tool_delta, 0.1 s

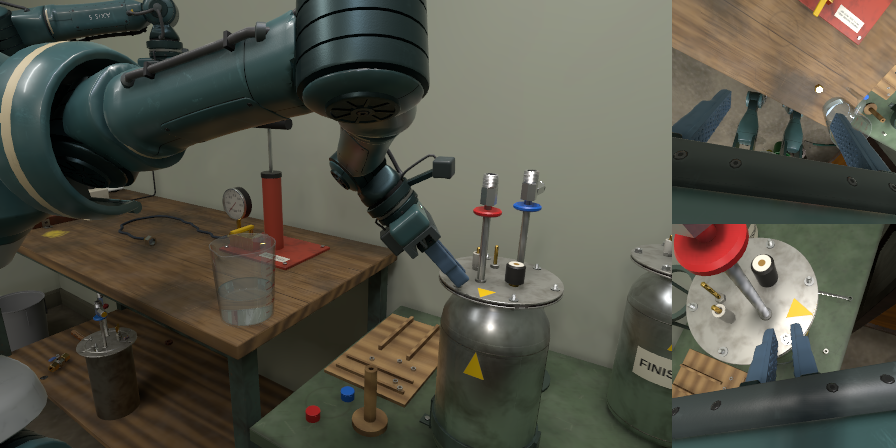R 169 246 575, 67 74 -7, -9 -2 -100, 16. L -347 56 962, 0 100 0, 95 0 -32, 110. Base. Camera 1231, 0 29 96, 100 0 0

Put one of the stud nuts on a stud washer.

R500500501500500500508 L500500500 B500500500
